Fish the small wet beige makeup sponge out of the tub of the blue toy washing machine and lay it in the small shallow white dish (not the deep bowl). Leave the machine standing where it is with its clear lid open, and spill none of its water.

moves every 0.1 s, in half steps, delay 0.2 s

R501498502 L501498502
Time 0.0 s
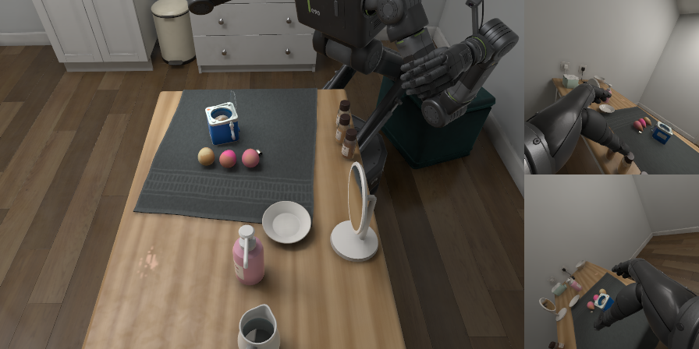C547 R460611530544536418412500453096t515488623i521606624m504606625r487607622l472604602e442659621 L580629446411545511528533590096t515512623i521394624m504394625r487393622l472396602e633689491

hold
Li501500500r500511501l500502501
Li502500500m501500500r500542494l502524507
Lm502500500r502564467l506554496
Lr503552448l507562468
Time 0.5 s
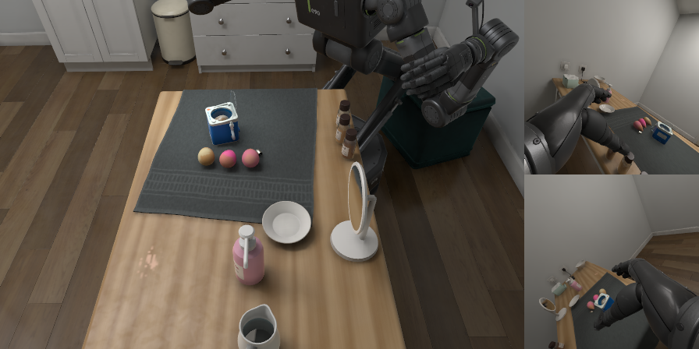C547 R460611530544536418412500453096t515488623i521606624m504606625r487607622l472604602e442659621 L580629446411545511528532590096t515512623i522395624m504394625r487400622l472397603e633689491

Li501500500r502525456l504539454
Ll502512462
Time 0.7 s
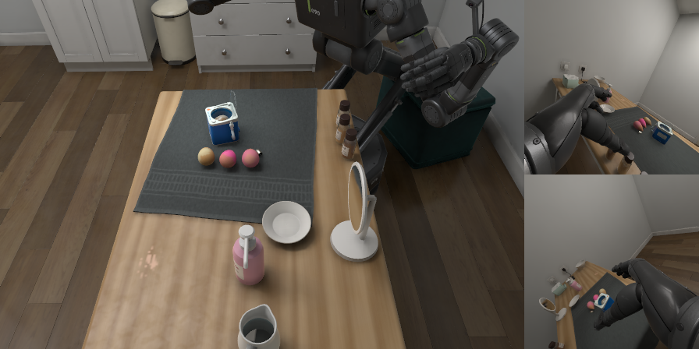C547 R460611530544536418412500453096t515488623i521606624m504606625r487607622l472604602e442659621 L580629446411545511528532590096t515512623i523395624m505394625r488436614l474422609e633689491

Lr500500495
Lr500499495l501499494
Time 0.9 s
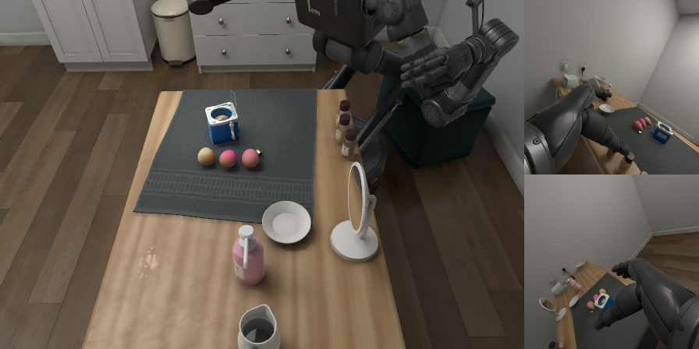C547 R460611530544536418412500453096t515488623i521606624m504606625r487607622l472604602e442659621 L580629446411545511528532590096t515512623i523394624m506394625r490460575l478462577e633689491

L491492504497504500500r500500498l500500498
L478486507493510498500r500500498
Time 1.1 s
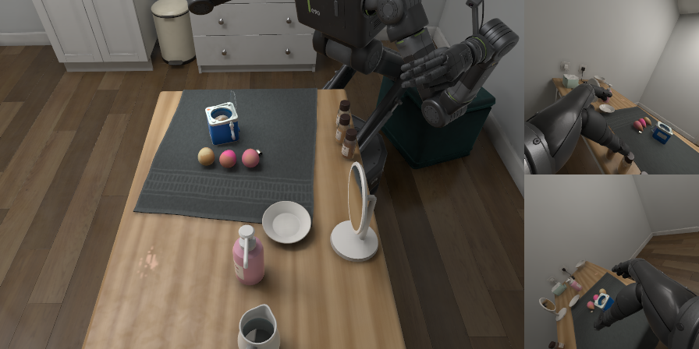C547 R460611530544536418412500453096t515488623i521606624m504606625r487607622l472604602e442659621 L580629446411545511528532590096t515512623i524395624m506394625r490461571l479461562e633689491

L458478511488520497500r500500498
L442474513482526496500r500500498
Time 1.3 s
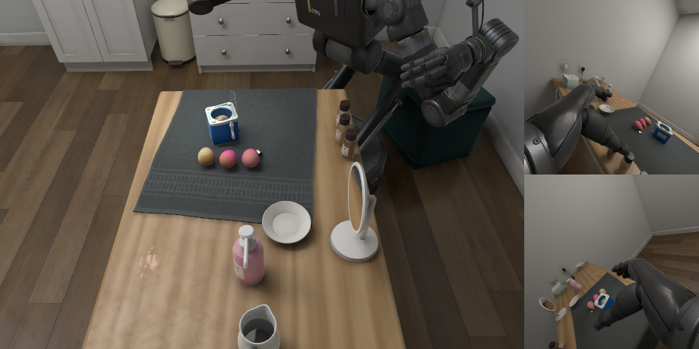C547 R460611530544536418412500453096t515488623i521606624m504606625r487607622l472604602e442659621 L579629446412545512529533590096t515512623i524395624m506394625r490460568l479461560e633688490

L431470514480532497500r500499499
L427470516479532495500
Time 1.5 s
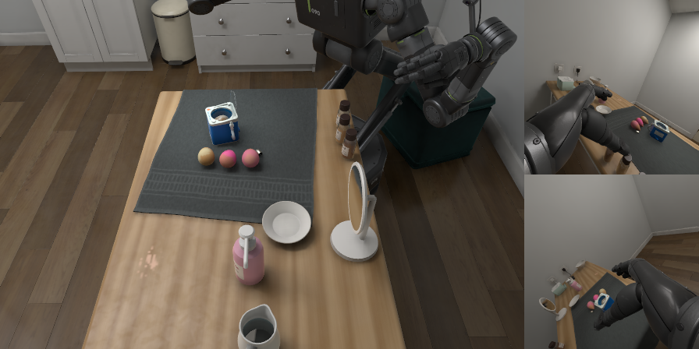C547 R460611530544536418412500453096t515488623i521606624m504606625r487607622l472604602e442659621 L576627447413547515534536587096t515512623i524395624m506394625r490460568l478461560e633687488

L426470517479532495500
L424472518479532495500
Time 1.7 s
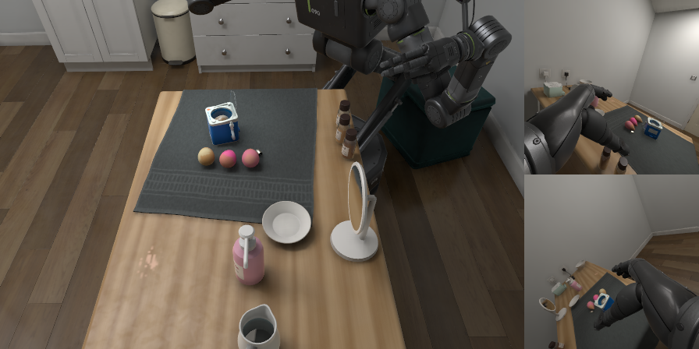C547 R460611530544536418412500453096t515488623i521606624m504606625r487607622l472604602e442659621 L569625448416549521544541580096t515512623i524395624m506394625r490460566l478461560e633684484

L424476518479534495500
L423480517479534495500
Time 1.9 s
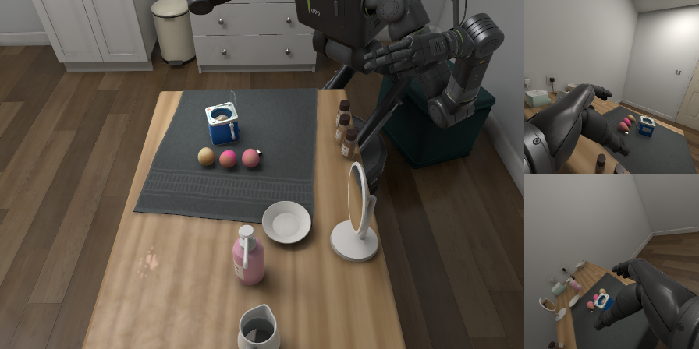C547 R460611530543536418412500453096t515488623i521606624m504606625r487607622l472604602e442659621 L560621450420553528556546569096t515512623i524395624m506394625r490460567l478461560e632677477

L423482517478532497500e471456454
L421482518479532498500
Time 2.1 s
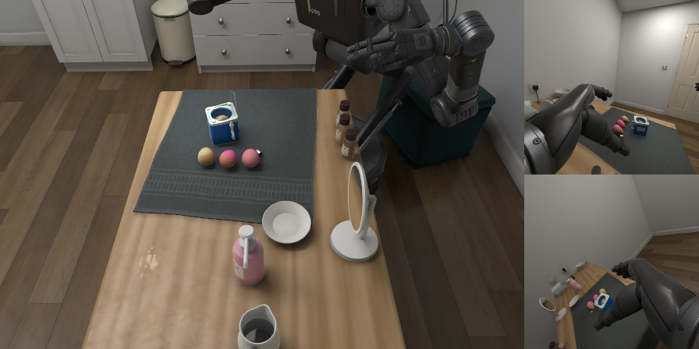C547 R460611530543536418412500453096t515488623i521606624m504606625r487607622l472604602e442659621 L552620452425557534564549558096t515512623i524395624m506394625r490460567l478461560e630672473

L420482519479534498500
L420486519479534495500
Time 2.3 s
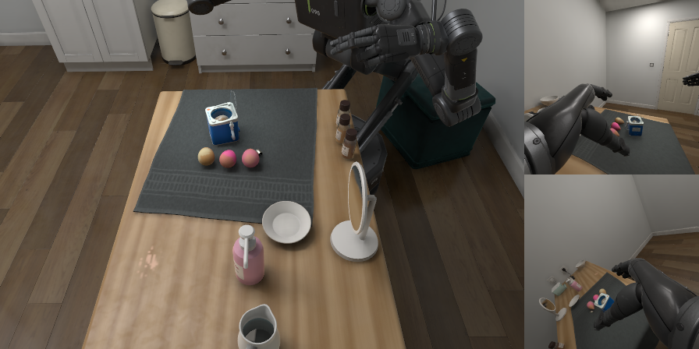C547 R460611530543536418412500453096t515488623i521606624m504606625r487607622l472604602e442659621 L545618453430561537571552547096t515512623i524395624m506394625r490460567l478461560e627668468

L420488519479532495500
L420492519479532495500
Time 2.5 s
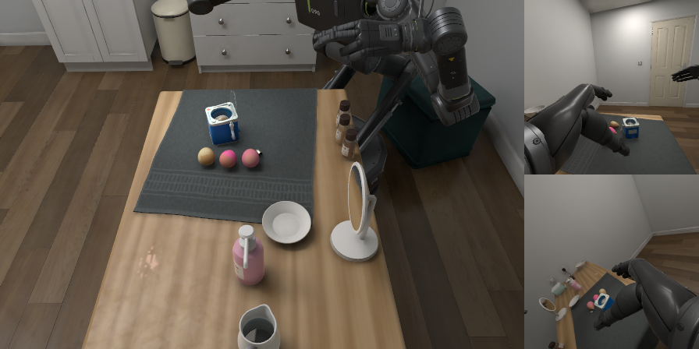C547 R460611530543536418412500453096t515488623i521606624m504606625r487607622l472604602e442659621 L539617455434564540575554538096t515512623i524395624m506394625r490460567l478461560e625666466

L420494519478532497500
L418496520478534497500
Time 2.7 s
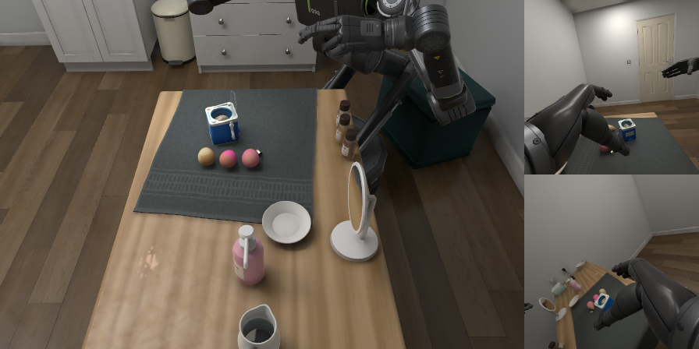C547 R460611530543536418412500453096t515488623i521606624m504606625r487607622l472604602e442659621 L529616457442569543581554522096t515512623i524395624m506394625r490460567l478461560e614660459

L418498520479534495500
L418502520479532495500
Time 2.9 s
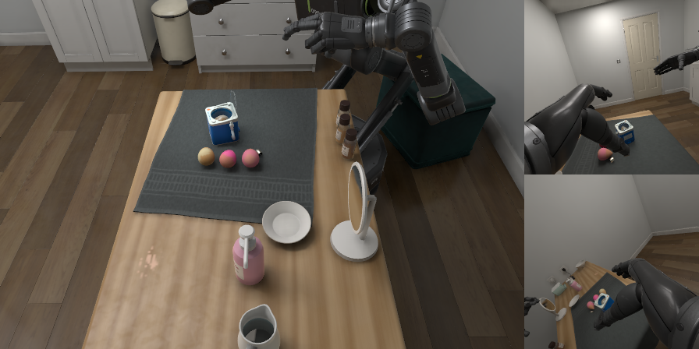C547 R460611530543536418412500453096t515488623i521606624m504606625r487607622l472604602e442659622 L521616458448573544584554508096t515512623i524395624m506394625r490460567l478461560e604657457

L421504521479532495500
L422508522478532497500
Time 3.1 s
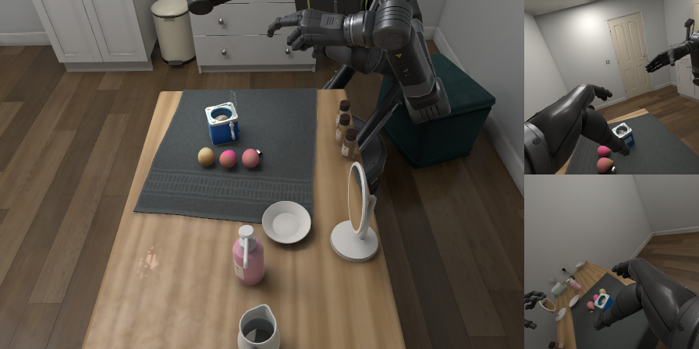C547 R460611530543536418412500453096t515488623i521606624m504606625r487607622l472604602e442659622 L513617460455577545585553494096t515512623i524395624m506394625r490460567l478461560e594654455

L423512520478534497500
L423516520479534495500
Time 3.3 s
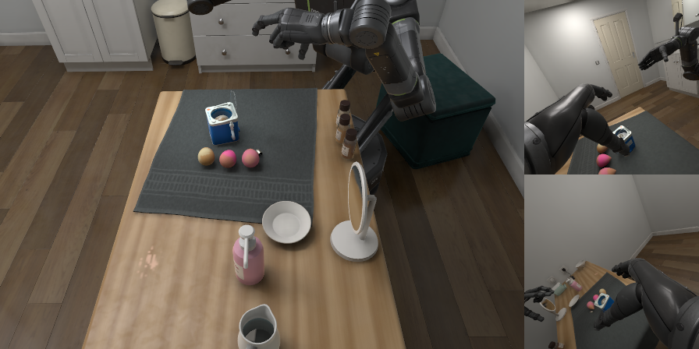C547 R460611530543536418412500453096t515488623i521606624m504606625r487607622l472604602e442659622 L506618462462581544584550481096t515512623i524395624m506394625r490460567l478461560e585651455

L424518521479532495500
L425522520479532495500
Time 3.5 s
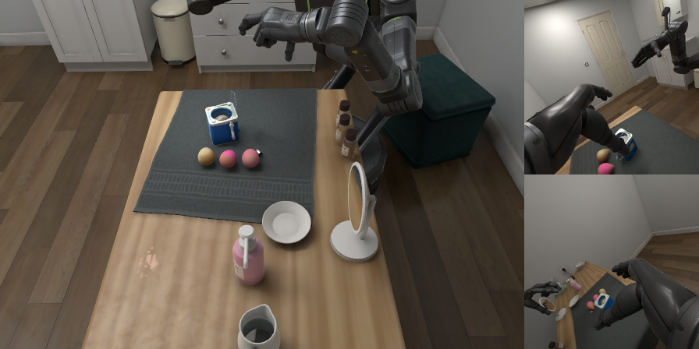C547 R460611530543536418412500453096t515488623i521606624m504606625r487607622l472604602e442659622 L500619463466584542583548471096t515512623i524395624m506394625r490460567l478461560e580649455

L430528519479532495500
L431532518479532495500
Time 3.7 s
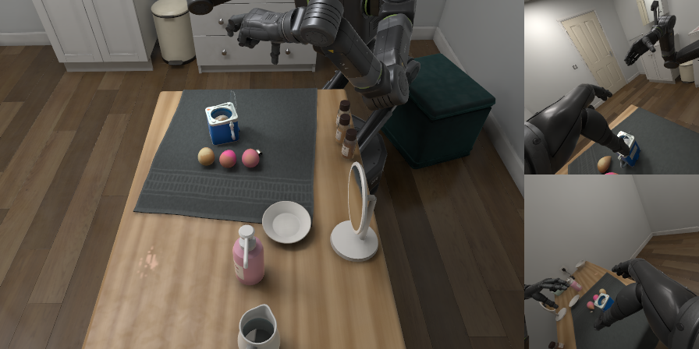C547 R460611530543536418412500453096t515488623i521606624m504606625r487607622l472604602e442659622 L492621465473587540579544458096t515512623i524395624m506394625r490460567l478461560e571645457

L434538519478532497500
L439542518478532497500
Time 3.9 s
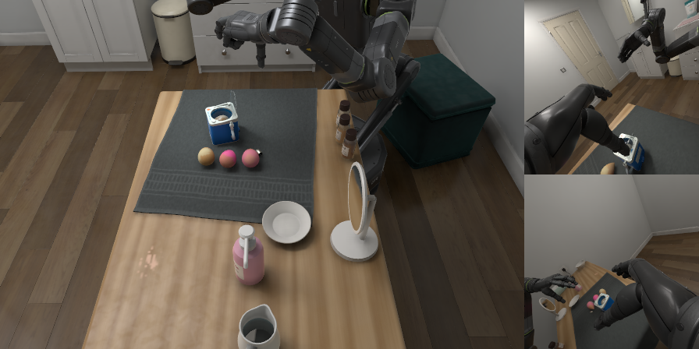C547 R460611530544536418412500453096t515488623i521606624m504606625r487607622l472604602e442659622 L485624467479591537575539446096t515512623i524395624m506394625r490460567l478461560e563641459

L439554518482528496500e440462537
L439568518488520497500e449476535
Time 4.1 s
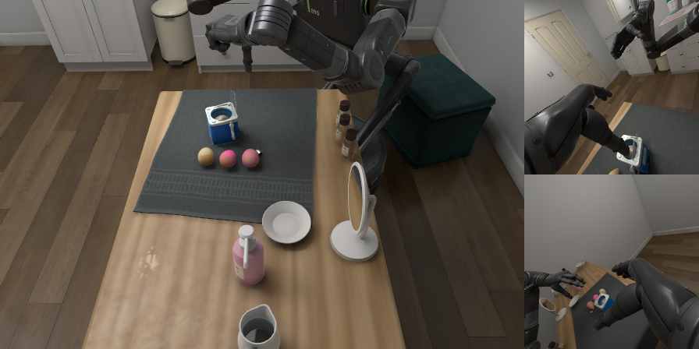C547 R460611530544536418412500453096t515488623i521606624m504606625r487607622l472604602e441659622 L477629469485594531567532433096t515512623i524395624m506394625r490460567l478461560e552635464

L448572513493510500500e463496527
L462568508e475514521
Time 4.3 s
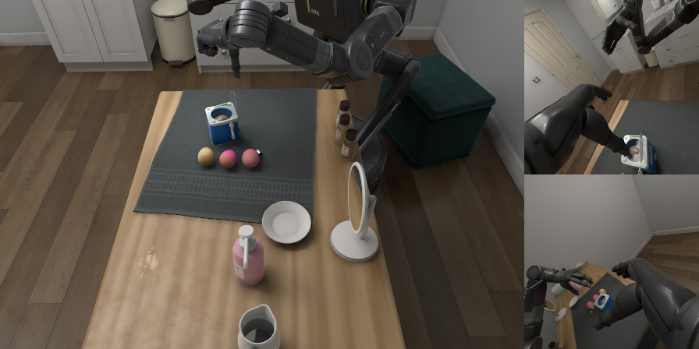C547 R460611530544536418412500453096t515488623i521606624m504606625r487607622l472604602e441659622 L471635470490596526561527425096t515512623i524395624m506394625r490460567l478461560e547632467

L476552505e487518512
L488536504
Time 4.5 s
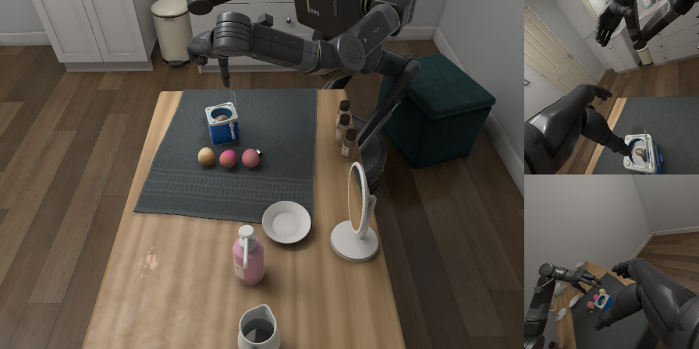C547 R460611530544536418412500453096t515488623i521606624m504606625r487607622l472604602e442659622 L465643472490596525559526423096t515512623i524395624m506394625r490460567l478461560e545633469

L494520502
L500508500
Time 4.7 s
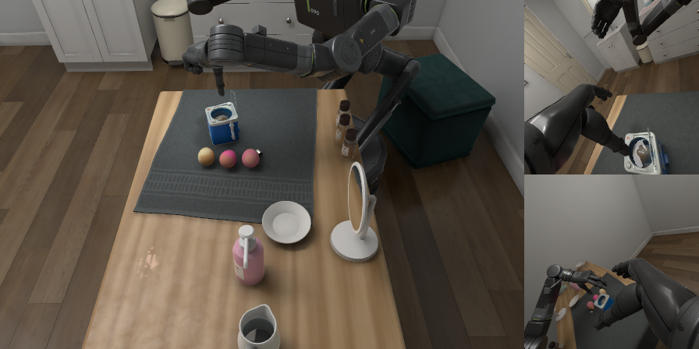C547 R460611530544536418412500453096t515488623i521606624m504606625r487607622l472604602e442659622 L463648472490596525559526423096t515512623i524395624m506394625r490460567l478461560e544635470

hold
hold
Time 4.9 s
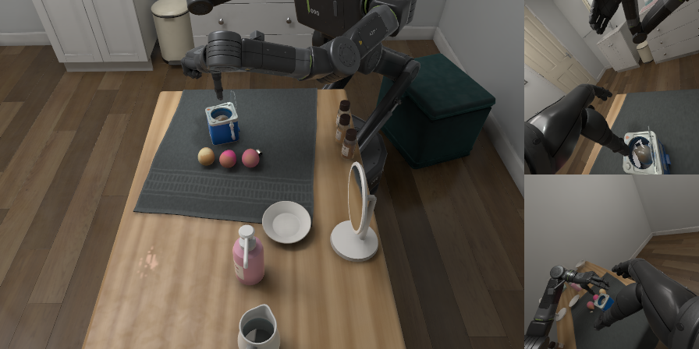C547 R460611530544536418412500453096t515488623i521606624m504606625r487607622l472604602e442659622 L462650472490596525559526423096t515512623i524395624m506394625r490460567l478461560e544635470

R503498500
hold
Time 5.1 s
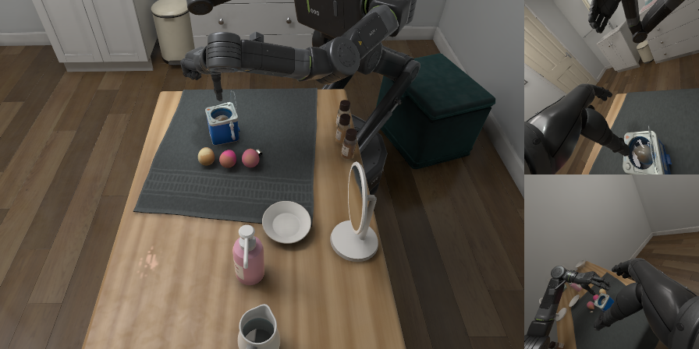C547 R460611530544536418412500453096t515488623i521606624m504606625r487607622l472604602e442659622 L462650472490596525559526423096t515512623i524395624m506394625r490460567l478461560e544636470

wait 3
L506496501
L507496502
hold
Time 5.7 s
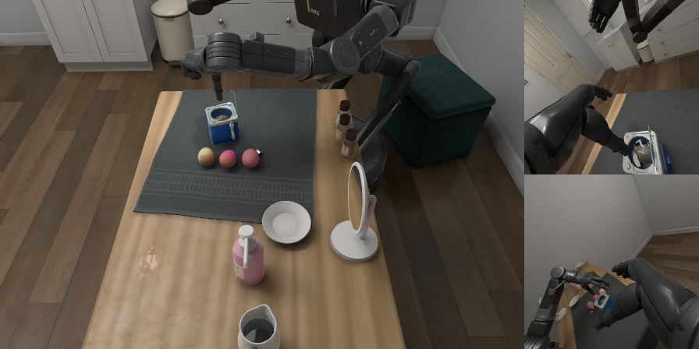C547 R460611530544536418412500453096t515488623i521606624m504606625r487607622l472604602e442659622 L462650472490596525559526423096t515512623i524395624m506394625r490460567l478461560e544636470

hold
hold
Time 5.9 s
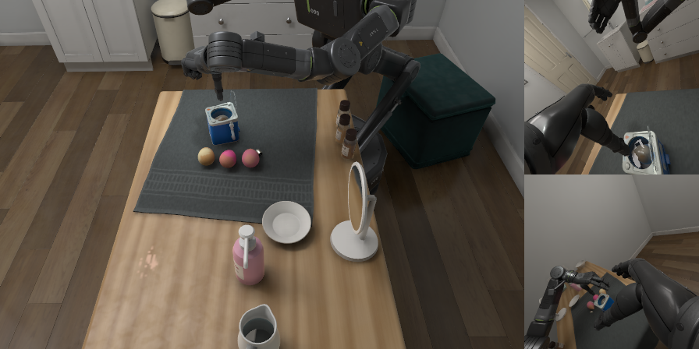C547 R460611530544536418412500453096t515488623i521606624m504606625r487607622l472604602e442659622 L463650472490596525559526423096t515512623i524395624m506394625r490460567l478461560e544636470

hold
Le505484494
Le512474489
Le515468487
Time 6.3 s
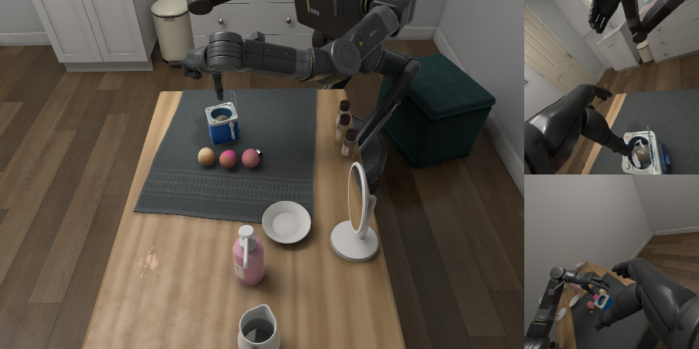C547 R460611530544536418412500453096t515488623i521606624m504606625r487607622l472604602e442659622 L463650472490596525559526423096t515512623i524395624m506394625r490460567l478461560e544636470

Le512472489
Le508472491
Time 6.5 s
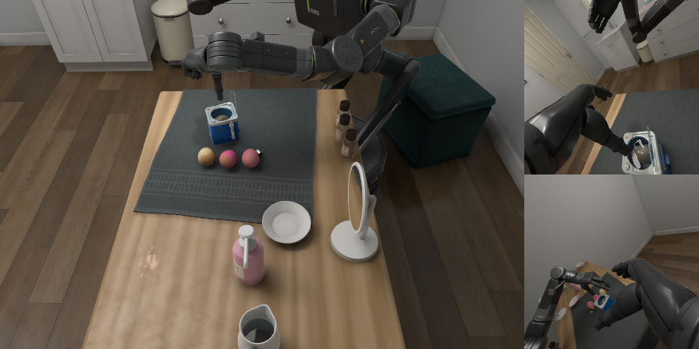C547 R460611530544536418412500453096t515488623i521606624m504606625r487607622l472604602e442659622 L463650472490596524559526423096t515512623i524395624m506394625r490460567l478461560e546634469

Le507472492
Le506470495
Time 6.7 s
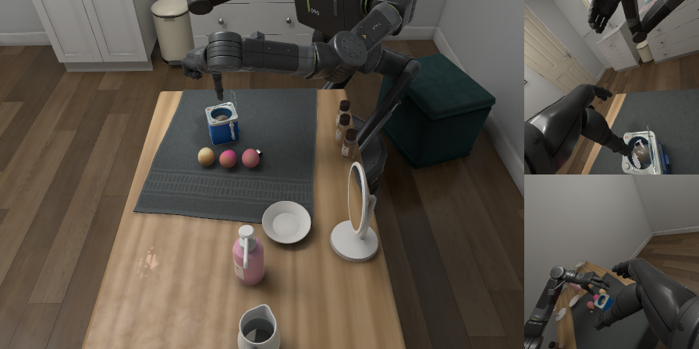C547 R460611530544536418412500453096t515488623i521606624m504606625r487607622l472604602e442659622 L463650472490596525559526423096t515512623i524395624m506394625r490460567l478461560e548630467

Le505470496
Le503470498
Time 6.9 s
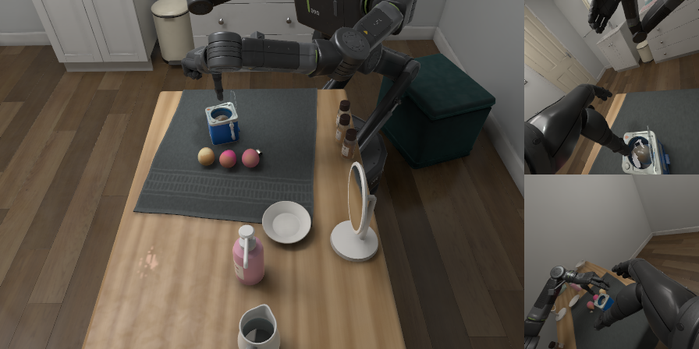C547 R460611530544536418412500453096t515488623i521606624m504606625r487607622l472604602e442659622 L463650472490596525559526423096t515512623i524395624m506394625r490460567l478461560e549627466

hold
hold
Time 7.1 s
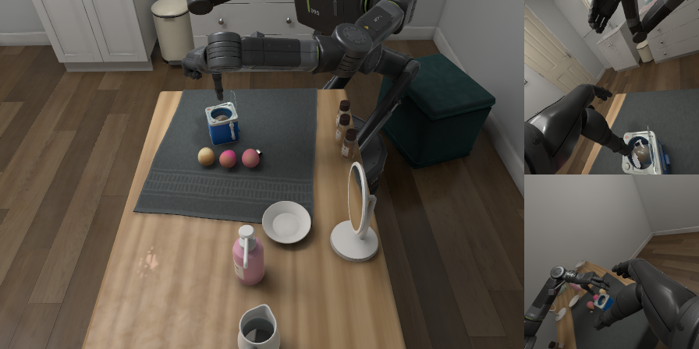C547 R460611530544536418412500453096t515488623i521606624m504606625r487607622l472604602e442659622 L463650472490596525559526423096t515512623i524395624m506394625r490460567l478461560e549625466

hold
L507512500
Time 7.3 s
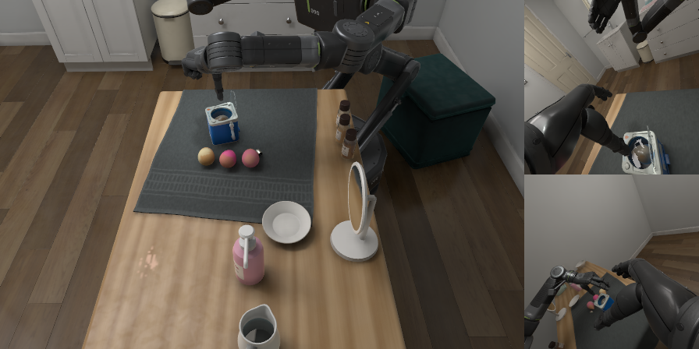C547 R460611530544536418412500453096t515488623i521606624m504606625r487607622l472604602e442659622 L463650472490596525559526423096t515512623i524395624m506394625r490460567l478461560e550623466

L512528499500502500500
L512542499
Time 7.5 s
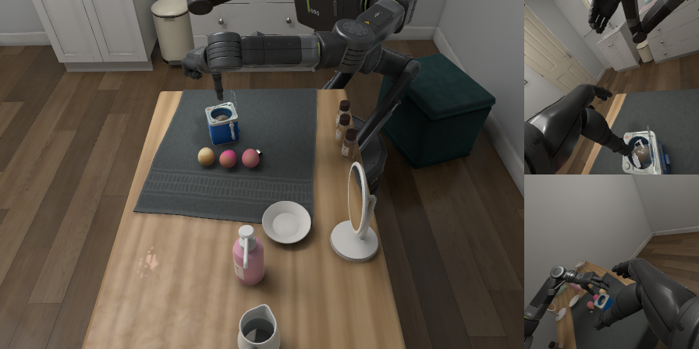C547 R460611530544536418412500453096t515488623i521606624m504606625r487607622l472604602e442659622 L463650472490596525559526423096t515512623i524395624m506394625r490460567l478461560e550623466

L507548500499502498500e502520499
L504548499e498518501
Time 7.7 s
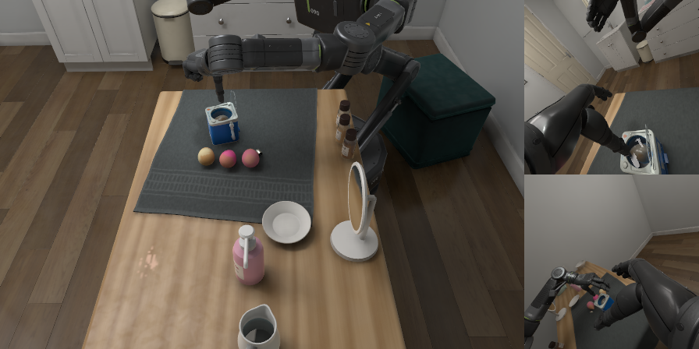C547 R460611530544536418412500453096t515488623i521606624m504606625r487607622l472604602e442659622 L464653472490596525558526423096t515512623i524395624m506394625r490460567l478461560e551626464

L504546499499500498500e498518501
L504538499498500497500e498518501
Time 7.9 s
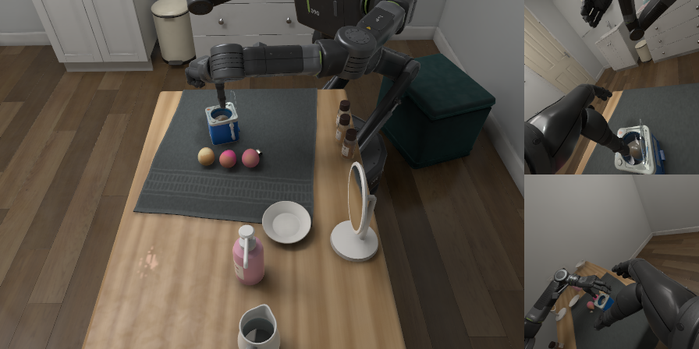C547 R460611530544536418412500453096t515488623i521606624m504606625r487607622l472604602e442659622 L464658472491597524558525422096t515512623i524395624m506394625r490460567l478461560e552627464

L504532499496500498500e496514501
L504524499496500498500
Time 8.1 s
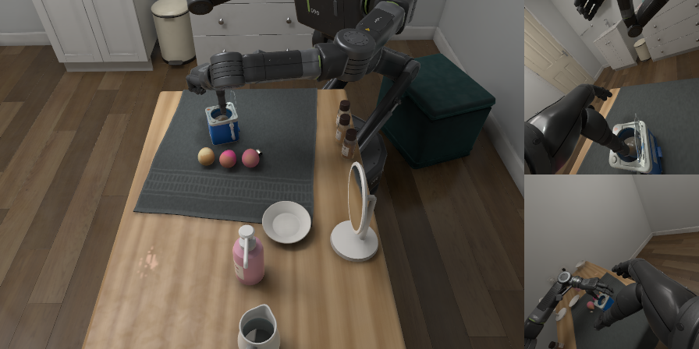C547 R460611530544536418412500453096t515488623i521606624m504606625r487607622l472604602e442659622 L464662472491597524558525422096t515512623i524395624m506394625r490460567l478461560e552628464

L506520498496500498500
L506522498
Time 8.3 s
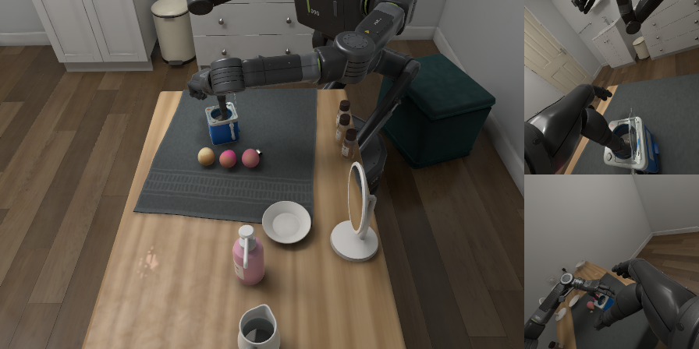C547 R460611530544536418412500453096t515488623i521606624m504606625r487607622l472604602e441659622 L464666471492597523558523422096t515512623i524395624m506394625r490460567l478461560e552630464

L504524499
L503526500
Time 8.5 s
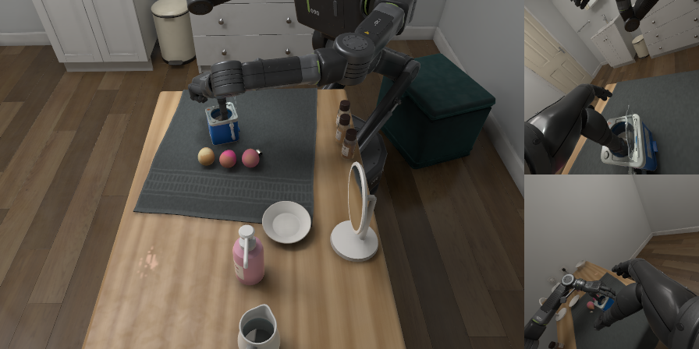C547 R460611530544536418412500453096t515488623i521606624m504606625r487607622l472604602e442659622 L465668471493597522558522422096t515512623i524395624m506394625r490460567l478461560e552631464

L503526500
L503524500502500503500
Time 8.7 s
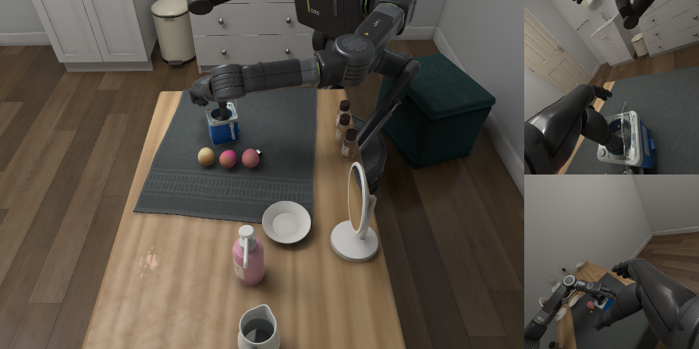C547 R460611530544536418412500453096t515488623i521606624m504606625r487607622l472604602e442659622 L465671471494597521559521422096t515512623i524395624m506394625r490460567l478461560e552633464

L503518500506500505500
L503512500506500505500
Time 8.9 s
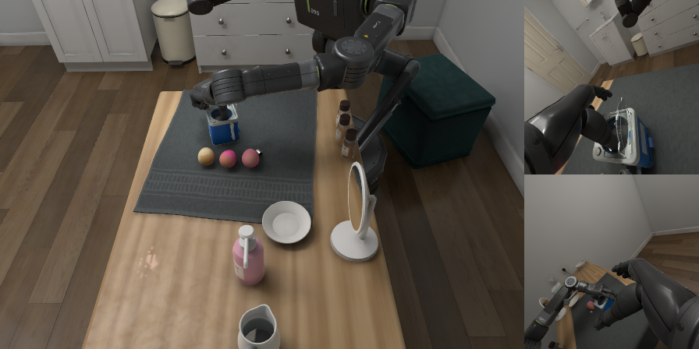C547 R460611530544536418412500453096t515488623i521606624m504606625r487607622l472604602e442659622 L465674471493597521558521422096t515512623i524395624m506394625r490460567l478461560e552634464

L503504500505500504500
L503502500
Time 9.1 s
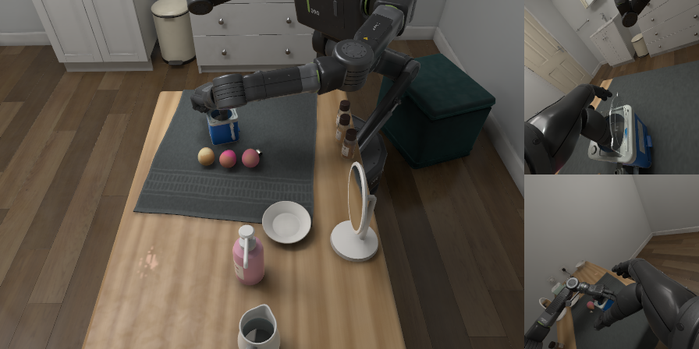C547 R460611530544536418412500453096t515488623i521606624m504606625r487607622l472604602e442659622 L465676471492597523558523422096t515512623i524395624m506394625r490460567l478461560e552635464

hold
Lr500501500
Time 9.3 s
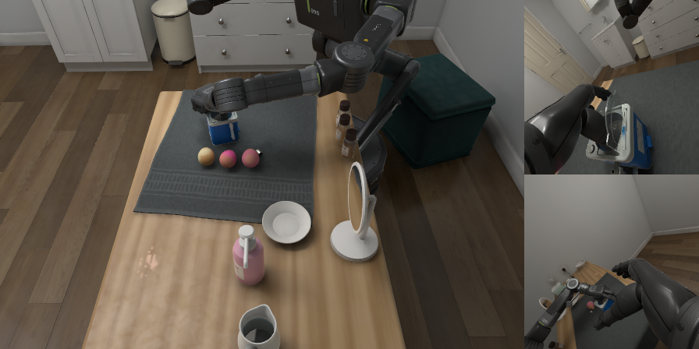C547 R460611530544536418412500453096t515488623i521606624m504606625r487607622l472604602e442659622 L464676471490596525558526422096t515512623i524395624m506394625r490459566l478461560e553637464

hold
hold
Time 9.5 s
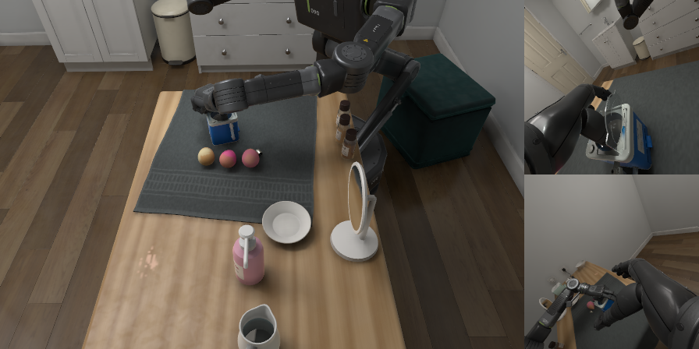C547 R460611530544536418412500453096t515488623i521606624m504606625r487607622l472604602e442659622 L464676471490596525558526422096t515512623i524395624m506394625r490459566l478461560e552637464

hold
hold
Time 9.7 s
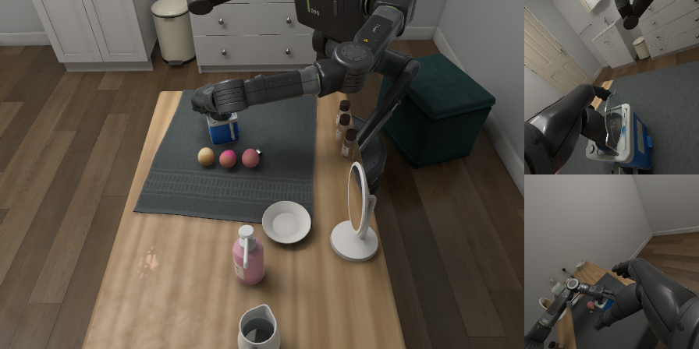C547 R460611530544536418412500453096t515488623i521606624m504606625r487607622l472604602e442659622 L464676471490596525558526422096t515512623i524395624m506394625r490460566l478461560e552637464

hold
L501500504504498502500
